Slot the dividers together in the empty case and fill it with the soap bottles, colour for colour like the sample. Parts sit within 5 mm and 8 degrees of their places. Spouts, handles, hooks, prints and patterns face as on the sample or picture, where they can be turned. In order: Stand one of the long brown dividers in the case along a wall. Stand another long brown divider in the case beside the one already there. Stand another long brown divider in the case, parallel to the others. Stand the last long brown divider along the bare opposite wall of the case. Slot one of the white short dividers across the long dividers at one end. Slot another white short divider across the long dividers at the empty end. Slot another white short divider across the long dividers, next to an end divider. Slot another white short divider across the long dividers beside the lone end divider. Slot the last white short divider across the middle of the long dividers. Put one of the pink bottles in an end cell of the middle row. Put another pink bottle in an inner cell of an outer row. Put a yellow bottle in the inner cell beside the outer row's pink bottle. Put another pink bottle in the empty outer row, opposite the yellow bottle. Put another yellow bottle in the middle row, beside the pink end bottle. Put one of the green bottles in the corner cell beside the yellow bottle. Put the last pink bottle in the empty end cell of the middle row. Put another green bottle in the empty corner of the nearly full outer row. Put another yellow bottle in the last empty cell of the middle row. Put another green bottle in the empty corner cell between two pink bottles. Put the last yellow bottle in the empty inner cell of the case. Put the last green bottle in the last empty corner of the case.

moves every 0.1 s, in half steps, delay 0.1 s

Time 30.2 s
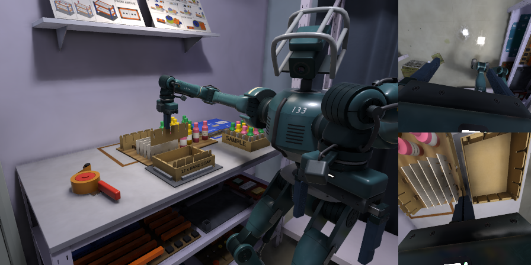C517 R461584530495600506568508427002e513550580 L553571336500600499454500589110e626516351

R569522422494502495500e492496493
R563524428494502495500e490496490
R557528436495502494500
R540526454
R525524473498500497500
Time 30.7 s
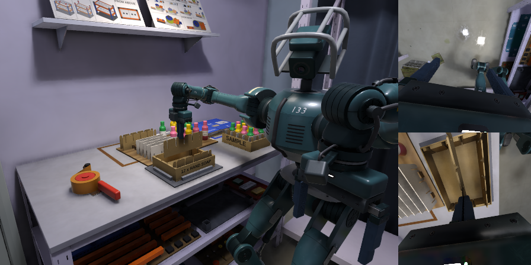C517 R478590511499600501567502426002e511550578 L553571336500600499454500589110e626516351

R511514489
hold
R499500498
hold
R500500500498500501500
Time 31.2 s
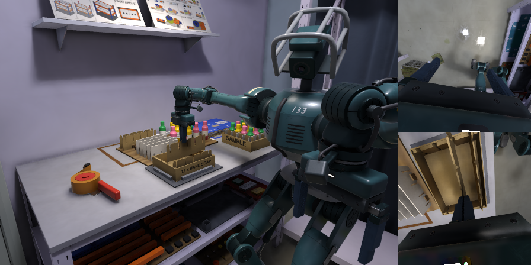C517 R481592509500600501567500426002e510550577 L553571336499600499454500589110e626516351

R501498502495500506500
R501496502493500510500
R503502500493500508500
R504512502495500504500
R504514505
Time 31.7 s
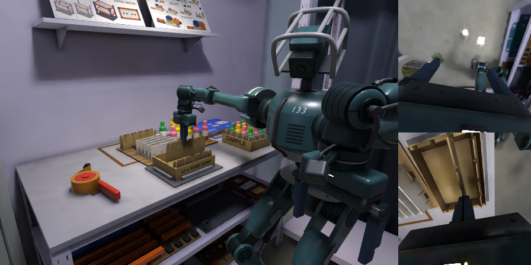C517 R481593509495600496567500426002e513551579 L553571336499600499454500589110e626516351

R504510505
R501512502503500498500
R499518498505500496500
R495522496505500494500
R494524495505500494500
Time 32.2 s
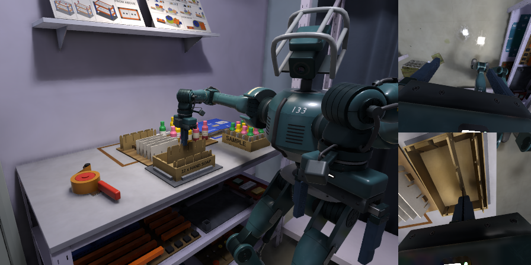C517 R481597509496600498567501426002e513551580 L553571336499600499454500589110e626516351

R496528495
R499530498
R500530500
R498532501
R500528500
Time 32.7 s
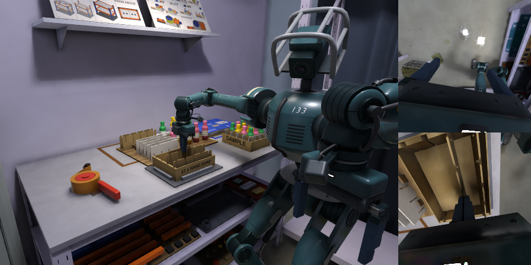C517 R481605509499600500567501426002e511552578 L553571336499600499454500589110e626516351

R500522500
R500512500
R500504500
hold
hold
R500500500500500500500
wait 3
R500500500500500500511
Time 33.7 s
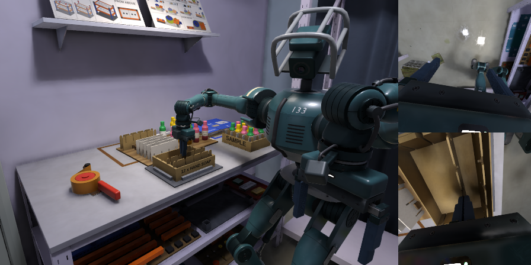C517 R481608509499600500567501426002e511553578 L553571336499600499454500589110e626516351

hold
hold
hold
hold
hold
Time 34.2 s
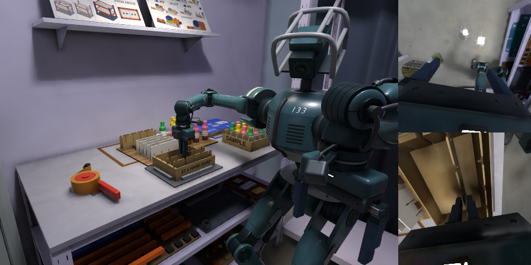C517 R481608509499600500567501426013e511553578 L553571336499600499454500589110e626516351

hold
hold
hold
hold
hold
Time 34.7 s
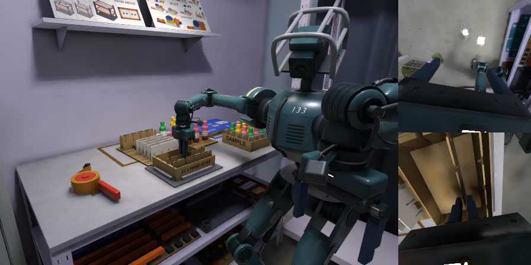C517 R481608509499600500567501426013e511553578 L553571336499600499454500589110e626516351

R500486500
R497470502
R483462518501500502500
R467462538504500505500
R447468559506500505500
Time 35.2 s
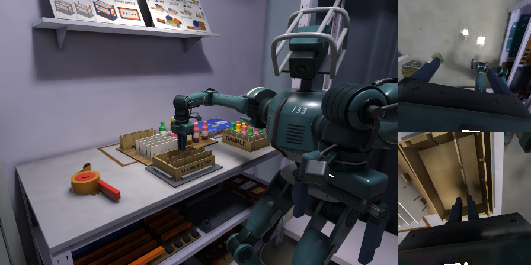C517 R478602511498600501567502426013e512553579 L553571336499600499454500589110e626516351

R432474573506498505500
R427480579508498507500
R428486581509498508500
R427490582509498508500
R426490580508498507500
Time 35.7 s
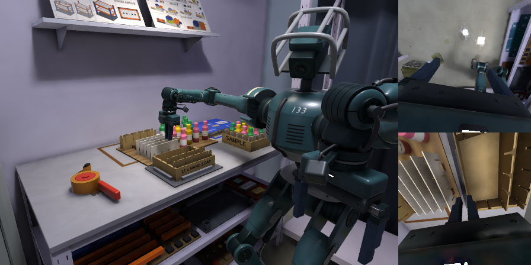C517 R459596532491599507568511428013e515552582 L553571336499600499454500589110e626516351

R426492580508498507500
R426496580509498508500
R424498581509498508500
R423498580509498508500e482494483
R423500580509498508500e479490479
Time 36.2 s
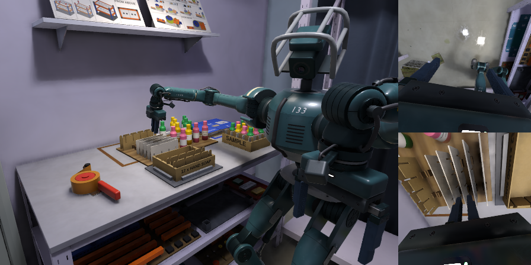C517 R438594555485598514568521430013e514552580 L553571336499600499454500589110e626516351

R424502579509498508500
R423504580509498508500
R423508577509498508500
R428510573507498509500
R433512567507498509500
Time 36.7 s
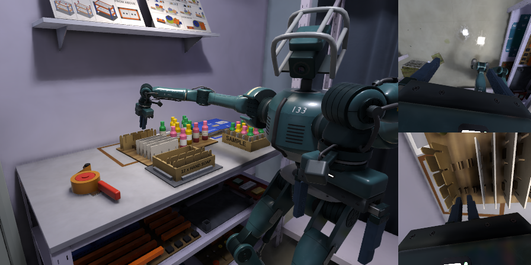C517 R418595577479595521568530433013e505551572 L553571336499600499454500589110e626516351

R449516549506498508500
R466518528
R483512513502500503500
R492504503
hold
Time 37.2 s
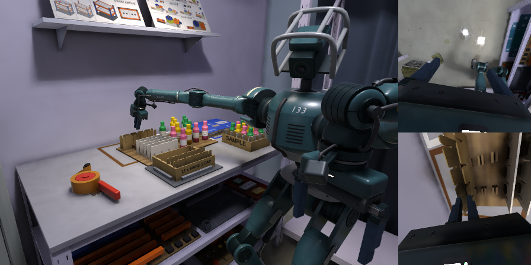C517 R408599586475594524567535435013e496551559 L552571336499600499454500589110e626516351

hold
hold
hold
R498514501501500502500
R498528501
R498536501503500500500
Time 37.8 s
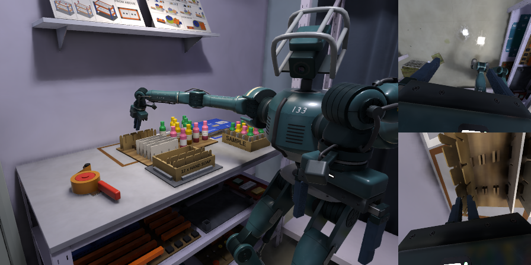C517 R408601587474593525567536435013e496552560 L553571336499600499454500589110e626516351

R498536501
R500532500
R500526500
R500516500
hold
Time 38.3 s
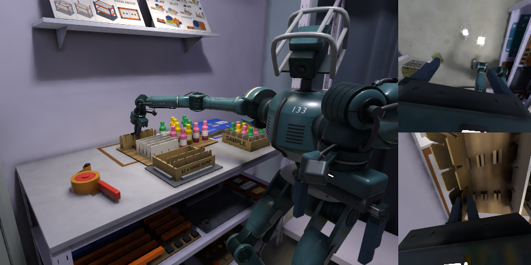C517 R408609587474593526567537435013e496556560 L553571336499600499454500589110e626516351

hold
R500500500500500500494
hold
hold
R500500500501500502497
hold
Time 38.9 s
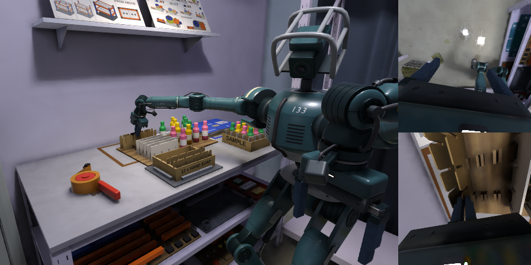C517 R408609587474593526567537435006e496556560 L553571336499600499454500589110e626516351

hold
R497500502501500502507
hold
R497500502501500502500
hold
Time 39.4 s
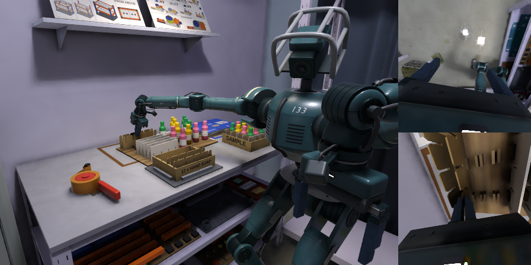C517 R408609586474593526567537435005e496556560 L553571336499600499454500589110e626516351

hold
R498482501
R498462501
R500434503
R498412504501500502490
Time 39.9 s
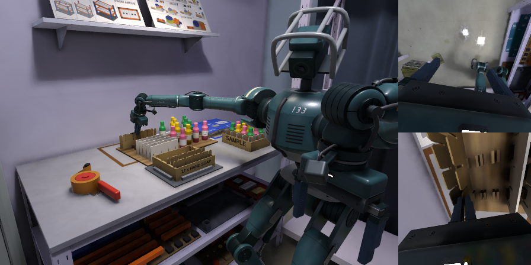C517 R408606586474593526567536435005e496554560 L552571336499600499454500589110e626516351

R498400501
R502400496
R510406487500500500500
R520420477498500497500
R536444465496502495500
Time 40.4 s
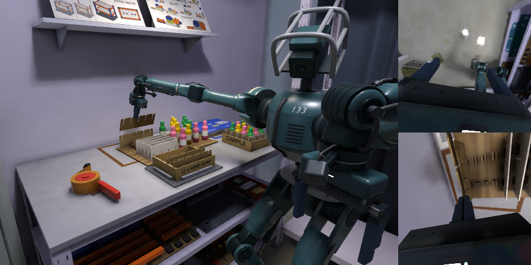C517 R408580585473593526566537435002e496543557 L552571336500600499454500589110e626516351

R548462451495502494500
R560478441492502493500
R568488427491502492500
R574496423490502490500
R574504420490502490500
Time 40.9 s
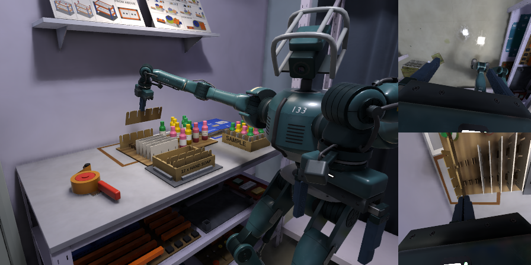C517 R422570571478595521567530432002e504543570 L553571336500600499454500589110e626516351

R573512421490502490500
R573518421491502489500e521506521
R574522423491502489500
R573522421490502490500
R573526421490502490500
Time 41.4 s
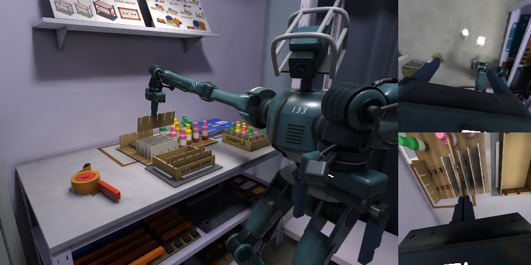C517 R442573550486598514568519429002e511546577 L553571336500600499454500589110e626517351

R571532422490502490500
R570536423490502490500
R568538425490502490500
R565542427490502490500
R558548435490502493500
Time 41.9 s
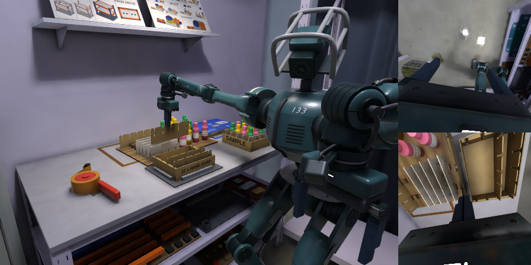C517 R462581529495600506568508427002e513549579 L553571336499600499454500589110e626517351

R546546449492502493500
R528540468
R513526485
R504512495
hold
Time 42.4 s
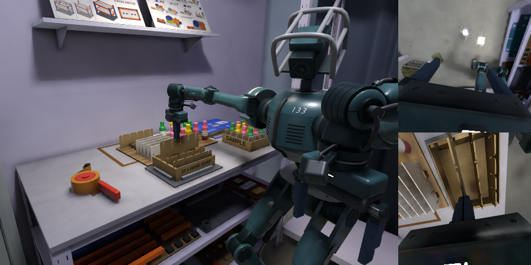C517 R473592517499600501567501426002e513551579 L552571336500600499454500589110e626517351

R500500500
hold
R500496503497500502500
R500492503494500505500
R501496504494500505500
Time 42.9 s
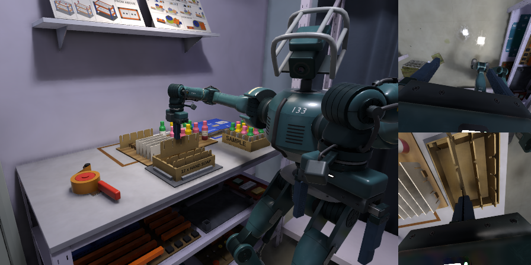C517 R473591518498600499567501426002e514551580 L552571336499600499454500589110e626517351

R501506504495500504500
R502512503
R505512504
R502512503
R500514500502500496500
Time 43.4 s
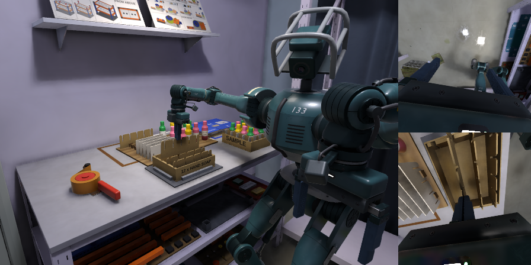C517 R473593519496600496567500426002e517552582 L553571336499600499454500589110e626517351

R498518497505500494500
R496524495507500492500
R495528496
R496530498502500499500
R499530498
